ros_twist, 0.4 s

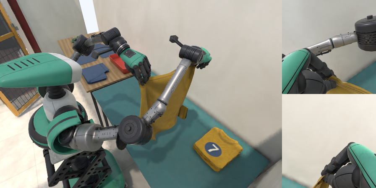R 659 -275 1339, 30 38 -87, 94 2 33, 0, tips 13 42 124, 21 48 125, 5 52 127, -12 47 122, -28 49 109. L 361 -270 1352, 26 -34 -90, -4 93 -36, 0, tips 15 -41 125, 22 -50 126, 6 -49 127, -12 -47 122, -28 -49 109. Base. Camera 96 -683 1717, 40 64 -66, 84 -54 -2

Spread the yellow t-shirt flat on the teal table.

right_twist: {linear: {x: 0.000, y: 0.000, z: 0.000}, angular: {x: 0.00, y: 0.00, z: 0.00}}
right_gripper: {position: 0.000}
right_thumb: {thumb_x: 0.000, thumb_y: 0.000, thumb_z: 0.000}
right_index: {index_x: 0.000, index_y: 0.000, index_z: 0.000}
right_middle: {middle_x: 0.000, middle_y: 0.000, middle_z: 0.000}
right_ring: {ring_x: 0.000, ring_y: 0.000, ring_z: 0.000}
right_little: {little_x: 0.000, little_y: 0.000, little_z: 0.000}
left_twist: {linear: {x: 0.000, y: 0.000, z: 0.000}, angular: {x: 0.00, y: 0.00, z: 0.00}}
left_gripper: {position: 0.000}
left_thumb: {thumb_x: 0.000, thumb_y: 0.000, thumb_z: 0.000}
left_index: {index_x: 0.000, index_y: 0.000, index_z: 0.000}
left_middle: {middle_x: 0.000, middle_y: 0.000, middle_z: 0.000}
left_ring: {ring_x: 0.000, ring_y: 0.000, ring_z: 0.000}
left_little: {little_x: 0.000, little_y: 0.000, little_z: 0.000}
cmd_vel: {linear: {x: 0.000, y: 0.000}, angular: {z: 0.000}}
